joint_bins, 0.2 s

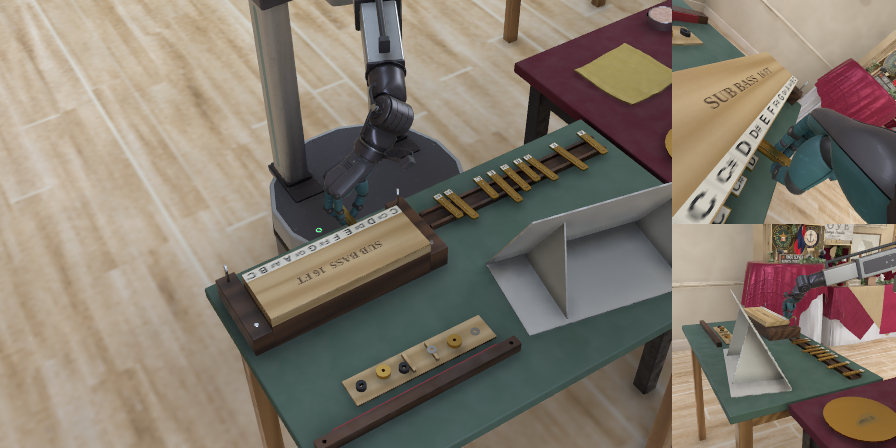R joints 25 73 138 -42 -60 81, 601 -377 75, 0 -6 -100, 2 -100 6, 13, tips 15 33 122, 24 62 123, 6 61 123, -8 29 64, -17 31 57. Torso joints 696. Base. Camera 1743 -938 1334, -64 30 -71, 48 87 -7

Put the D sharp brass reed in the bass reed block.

127 128 131 128 127 128 0 128 128 128 128 128 128 128 128 128 128 128 128 128 128 128 128 128 128 128
